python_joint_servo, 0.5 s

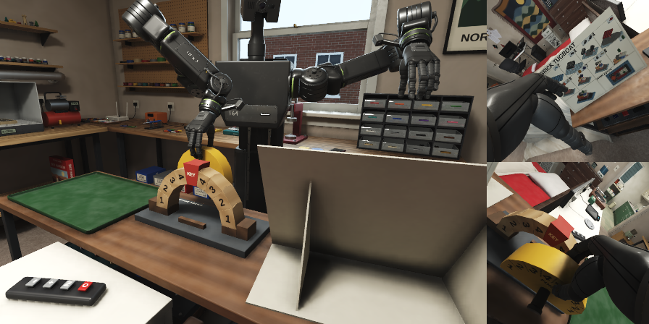R joints 128 17 -129 135 67 -70 134, 407 -65 172, 1 1 -100, 97 -25 1, 35, tips 13 14 104, 20 62 105, 5 61 105, -8 33 49, -18 34 44. L joints 48 117 -30 121 106 -62 18, 375 428 342, 0 0 -100, -100 0 0, 81, tips 13 10 103, 18 -89 104, 3 -89 105, -11 -90 102, -24 -88 86. Torso joints 706. Base. Camera 1098 223 353, -93 -23 -27, -25 97 2
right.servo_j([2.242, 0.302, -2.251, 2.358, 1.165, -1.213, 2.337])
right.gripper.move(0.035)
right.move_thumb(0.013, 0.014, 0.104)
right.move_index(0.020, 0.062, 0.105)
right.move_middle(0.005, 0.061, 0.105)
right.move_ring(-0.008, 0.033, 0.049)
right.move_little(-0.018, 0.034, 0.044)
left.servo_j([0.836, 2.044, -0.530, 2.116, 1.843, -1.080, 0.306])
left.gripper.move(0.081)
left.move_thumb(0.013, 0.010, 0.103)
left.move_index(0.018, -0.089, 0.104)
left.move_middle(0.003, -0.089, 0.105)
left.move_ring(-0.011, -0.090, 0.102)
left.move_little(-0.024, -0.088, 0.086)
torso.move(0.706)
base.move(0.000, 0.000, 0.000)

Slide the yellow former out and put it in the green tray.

right.servo_j([2.382, 0.660, -2.422, 2.510, 1.071, -1.178, 2.118])
right.gripper.move(0.020)
right.move_thumb(0.015, 0.037, 0.099)
right.move_index(0.019, 0.051, 0.103)
right.move_middle(0.004, 0.049, 0.101)
right.move_ring(-0.008, 0.034, 0.048)
right.move_little(-0.018, 0.034, 0.043)
left.servo_j([0.837, 2.042, -0.534, 2.111, 1.843, -1.080, 0.301])
